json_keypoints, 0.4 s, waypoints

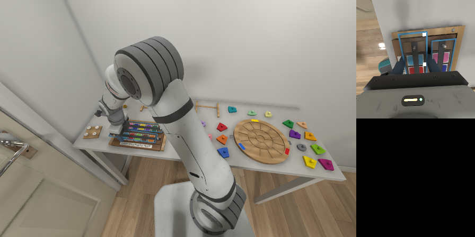R 441 363 851, 4 7 -100, 96 -27 2, 55. Base. Camera 1 138 1444, 65 -10 -75, -15 -99 0
{"arm": {"points": [436.2, 353.6, 971.0, 404.5, 372.9, 850.8, 477.0, 352.2, 852.0]}, "base": [0.0, 0.0, 0.000]}

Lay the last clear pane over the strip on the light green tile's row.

{"arm": {"points": [435.5, 354.1, 969.5, 408.3, 371.8, 849.4, 471.7, 353.7, 850.5]}, "base": [0.0, 0.0, 0.001]}
